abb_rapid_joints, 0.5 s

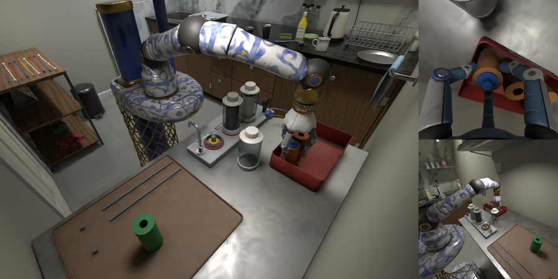R joints 13 64 46 58 -42 73 -60, 668 73 103, 0 1 -100, 6 100 1, 46, tips 0 -31 146, 27 16 146, -27 16 146. Torso joints 577. Base. Camera 818 -453 582, -53 52 -67, 73 69 -4
MoveAbsJ [13.3,63.9,46.0,57.6,-42.2,72.7,-60.4], vmax, fine, tool0;
g_MoveTo 46.5;
Set_thumb [0.0,-30.9,145.8];
Set_index [27.4,15.7,145.7];
Set_middle [-26.9,15.7,145.9];
Set_torso [577.1];
Set_base [0.0,0.0,0.0];

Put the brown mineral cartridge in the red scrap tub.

MoveAbsJ [14.6,60.3,49.3,55.7,-41.8,78.8,-62.8], vmax, fine, tool0;
g_MoveTo 64.2;
Set_thumb [0.0,-40.1,145.8];
Set_index [35.3,20.5,145.8];
Set_middle [-34.6,20.1,145.9];
Set_torso [578.4];
Set_base [0.2,0.1,0.0];
